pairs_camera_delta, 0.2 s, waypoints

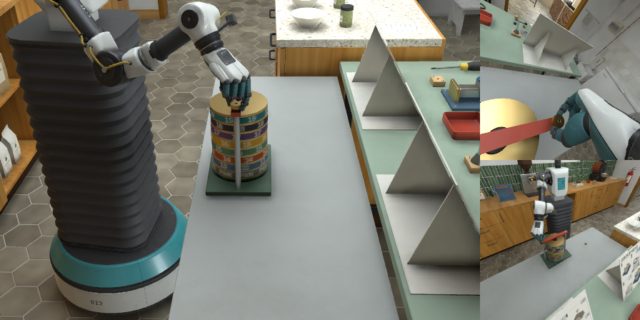R -10 -139 1355, 3 84 54, 74 34 -58, 11, tips 16 29 124, 16 66 126, 6 44 63, -10 42 56, -22 41 52. Base. Camera 878, -2 -84 -54

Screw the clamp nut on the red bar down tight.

position x=-2 y=+0 z=+0 rotation rx=+0.6 ry=+25.7 rz=+17.3 grip=-11 thumb thumb_x=+1 thumb_y=+12 thumb_z=-3 index index_x=+1 index_y=-12 index_z=-3 middle middle_x=+0 middle_y=+0 middle_z=+0 ring ring_x=+0 ring_y=+0 ring_z=-1 little little_x=+1 little_y=+0 little_z=+0 | base forward=+0 left=+0 turn_left=+0.0
